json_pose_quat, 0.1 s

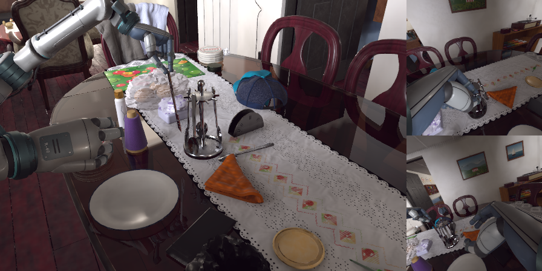R 419 -27 297, 37 79 -49, 93 -32 20, 34, tips 15 21 122, 23 70 123, 6 70 123, -9 31 78, -18 33 70. L 612 270 281, 8 -50 -87, -99 -12 -2, 0, tips 15 -41 122, 17 -56 121, 7 -33 71, -8 -29 64, -17 -31 57. Camera 436 -561 593, 26 81 -52, 95 -32 -3
{"right": {"position": [0.419, -0.027, 0.297], "rotation": [0.220, -0.671, -0.542, -0.456], "gripper": 0.034, "thumb": [0.015, 0.021, 0.122], "index": [0.023, 0.070, 0.123], "middle": [0.006, 0.070, 0.123], "ring": [-0.009, 0.031, 0.078], "little": [-0.018, 0.033, 0.070]}, "left": {"position": [0.612, 0.270, 0.281], "rotation": [0.165, 0.721, -0.642, 0.201], "gripper": 0.000, "thumb": [0.015, -0.041, 0.122], "index": [0.017, -0.056, 0.121], "middle": [0.007, -0.033, 0.071], "ring": [-0.008, -0.029, 0.064], "little": [-0.017, -0.031, 0.057]}}

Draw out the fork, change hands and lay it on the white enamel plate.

{"right": {"thumb": [0.015, 0.023, 0.122], "index": [0.023, 0.072, 0.123], "middle": [0.006, 0.072, 0.123], "ring": [-0.009, 0.032, 0.078], "little": [-0.018, 0.033, 0.071]}, "left": {"position": [0.611, 0.270, 0.281], "rotation": [0.166, 0.721, -0.642, 0.200], "thumb": [0.017, -0.055, 0.116], "index": [0.018, -0.047, 0.118], "middle": [0.007, -0.033, 0.070], "ring": [-0.008, -0.029, 0.063], "little": [-0.016, -0.031, 0.058]}}
